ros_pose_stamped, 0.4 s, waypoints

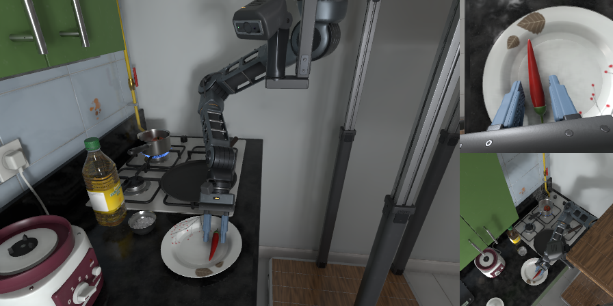R 567 332 882, 0 61 -79, 100 0 0, 37. Camera 447 864 1424, 12 -88 -46, -99 -13 -2
pose: {position: {x: 0.5666, y: 0.3320, z: 0.8824}, orientation: {x: -0.670, y: -0.670, z: -0.227, w: 0.227}}
gripper: {position: 0.0369}

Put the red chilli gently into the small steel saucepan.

pose: {position: {x: 0.5674, y: 0.3324, z: 0.8829}, orientation: {x: -0.669, y: -0.670, z: -0.227, w: 0.227}}
gripper: {position: 0.0309}
